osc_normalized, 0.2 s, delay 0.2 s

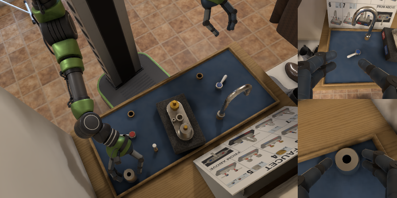R 626 -377 40, 60 -28 -75, -42 -91 0, 54, tips 0 -36 145, 12 35 147, -12 34 147. L 492 203 210, 73 -21 -65, -28 -96 0, 39, tips 0 28 145, 12 -27 147, -12 -27 147. Base. Camera 833 -324 914, -40 19 -90, 63 76 -12

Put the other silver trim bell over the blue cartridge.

[0.000, 0.000, 0.000, 0.000, 0.000, 0.000, 0.27, 0.000, 0.030, 0.000, 0.000, -0.033, 0.000, 0.000, -0.030, 0.000, 0.000, 0.000, 0.000, 0.000, 0.000, 0.000, 0.39, 0.000, 0.000, 0.000, 0.000, 0.000, 0.000, 0.000, 0.000, 0.000, 0.000, 0.000, 0.000]
